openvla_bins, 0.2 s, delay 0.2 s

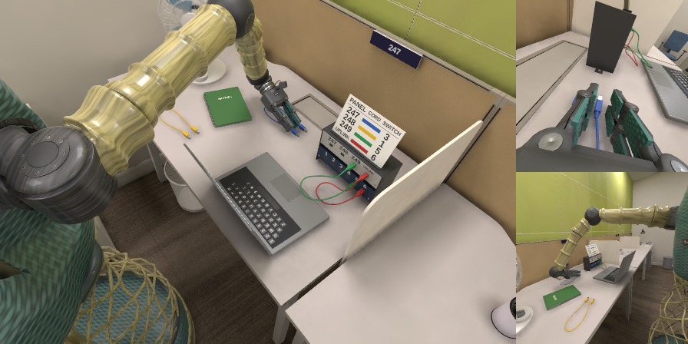R 126 -182 1248, 56 82 -11, -79 48 -39, 24. Base. Camera 895, 1 -63 -78

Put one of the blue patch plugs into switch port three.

129 131 129 128 128 128 55 128 128 128
